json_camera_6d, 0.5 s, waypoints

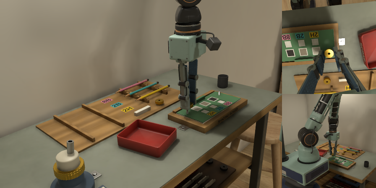R 131 15 797, 7 92 38, -58 35 -73, 26. Base. Camera 396, -6 -92 -39
{"arm": {"position": [0.131, 0.015, 0.797], "rotation": [0.810, 0.172, -0.561, -0.583, 0.349, -0.734], "gripper": 0.026}, "base": [0.000, 0.000, 0.000]}

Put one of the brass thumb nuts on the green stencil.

{"arm": {"position": [0.129, 0.024, 0.802], "rotation": [0.809, 0.174, -0.561, -0.583, 0.349, -0.733], "gripper": 0.014}, "base": [0.000, 0.000, 0.000]}
